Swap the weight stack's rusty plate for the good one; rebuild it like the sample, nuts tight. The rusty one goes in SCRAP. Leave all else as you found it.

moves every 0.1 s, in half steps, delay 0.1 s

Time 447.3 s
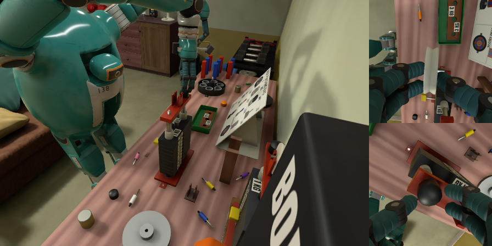C536 R506573401498599489533490406031t500476645i512524647m488524647e450504362 L515554455496600502592504462009t500513645i512487646m488487646e491501523

R500502500504382511500
R499502498504384511500e503522480
R499496498503384510500
R498498501504384511500
R500506500504382511500e509524488
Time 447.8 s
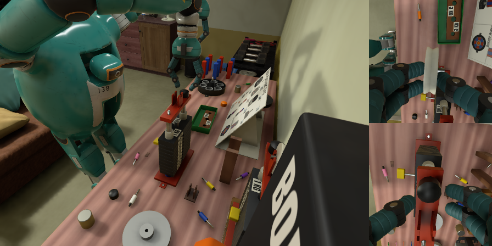C536 R506572401500600491599499487033t500475645i512525647m488524647e451509356 L515554455496600502592504462009t500513645i512487646m488487646e491500523

R502502499504382511500
R502500499503382510500
R500498500503384510500e507518496
R500498500502384512500
R500500500502382512500
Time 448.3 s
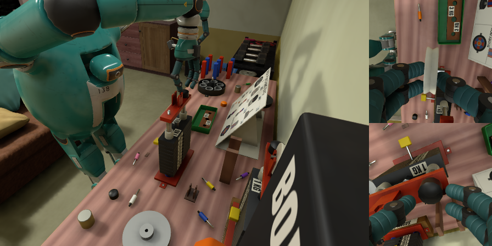C536 R506573401499600494557506582033t500475645i512525647m488524647e453516353 L515554455496600502592504462009t500513645i512487646m488487646e491501523

R502502499504382511500e506516499
R502502499504384511500
R501500502503384510500
R501500502503382510500e506514503
R500500500504382511500
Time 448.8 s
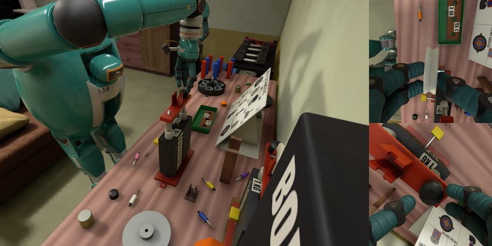C536 R507573401496600494453504588033t500475645i512525647m488524647e455521353 L516554455496600502592504462009t500513645i512487646m488487646e491501523

R501502502504382511500
R501510502503382510500e506514506
R501516502503384510500e505514504
R498520501504384511500e505518502
R498524501504390511500e506522499
